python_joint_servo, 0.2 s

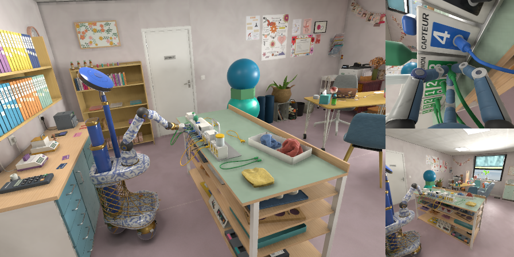R joints 20 29 43 115 -153 34 -23, 683 152 907, 92 17 -35, -38 21 -90, 9, tips 0 -10 144, 12 5 144, -10 8 145. Torso joints 354. Base. Camera 297 -1755 1660, 19 91 -36, 97 -24 -8
arm.servo_j([0.349, 0.513, 0.758, 2.012, -2.663, 0.589, -0.405])
arm.gripper.move(0.009)
arm.move_thumb(0.000, -0.010, 0.144)
arm.move_index(0.012, 0.005, 0.144)
arm.move_middle(-0.010, 0.008, 0.145)
torso.move(0.354)
base.move(0.000, 0.000, 0.000)

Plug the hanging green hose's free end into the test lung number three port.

arm.servo_j([0.255, 0.509, 0.675, 1.975, -2.583, 0.597, -0.537])
arm.gripper.move(0.019)
arm.move_thumb(0.000, 0.011, 0.130)
arm.move_index(-0.019, -0.010, 0.121)
arm.move_middle(0.018, -0.010, 0.120)
